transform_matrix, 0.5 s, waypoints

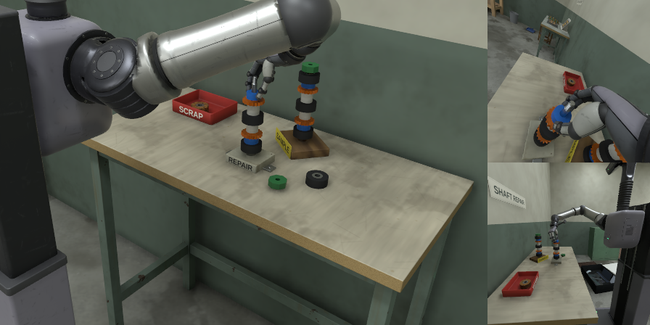R 456 -133 978, -30 17 -94, 49 87 0, 27, tips 13 19 104, 20 59 105, 5 59 105, -8 36 47. Base. Camera -429 -761 1396, 70 52 -48, 61 -79 4
matrix: -0.817 0.494 -0.298 0.456 0.465 0.869 0.168 -0.133 0.342 -0.001 -0.940 0.978; gripper: 0.027; thumb: 0.013 0.019 0.104; index: 0.020 0.059 0.105; middle: 0.005 0.059 0.105; ring: -0.008 0.036 0.047
base: 0.000 0.000 0.000

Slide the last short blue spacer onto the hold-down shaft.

matrix: -0.817 0.494 -0.298 0.479 0.465 0.869 0.168 -0.156 0.342 -0.001 -0.940 0.988; gripper: 0.052; thumb: 0.013 0.005 0.104; index: 0.020 0.075 0.105; middle: 0.005 0.075 0.105; ring: -0.008 0.035 0.051
